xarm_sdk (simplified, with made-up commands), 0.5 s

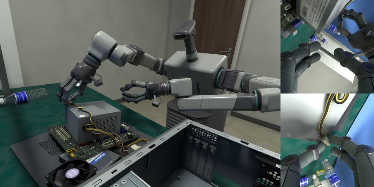R 943 -37 145, 55 -17 -82, 78 46 43, 7, tips 0 -12 146, 12 12 146, -12 12 146. L 734 31 152, 76 -64 -15, 43 31 85, 23, tips 0 21 146, 12 -20 147, -12 -20 147. Camera 1114 528 355, -65 -70 -31, -74 67 5
right.set_servo_cartesian([942.7, -36.5, 144.8, 152.5, 22.5, 109.2])
right.set_gripper_position(50)
right.move_thumb(0.0, -12.3, 145.7)
right.move_index(11.5, 12.2, 146.3)
right.move_middle(-11.5, 12.2, 146.3)
left.set_servo_cartesian([734.3, 31.1, 152.2, 100.3, 30.8, 55.3])
left.set_gripper_position(156)
left.move_thumb(0.0, 20.7, 145.5)
left.move_index(11.5, -19.6, 146.7)
left.move_middle(-11.5, -19.6, 146.7)

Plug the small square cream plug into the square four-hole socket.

right.set_servo_cartesian([943.1, -36.3, 144.4, 152.5, 22.3, 109.4])
right.set_gripper_position(38)
right.move_thumb(0.0, -14.3, 145.5)
right.move_index(11.5, 12.4, 146.4)
right.move_middle(-11.5, 4.8, 146.3)
left.set_servo_cartesian([734.4, 31.0, 152.2, 100.3, 30.8, 55.3])
left.set_gripper_position(158)
left.move_thumb(0.0, 20.9, 145.6)
left.move_index(11.5, -19.9, 146.8)
left.move_middle(-11.5, -19.9, 146.8)
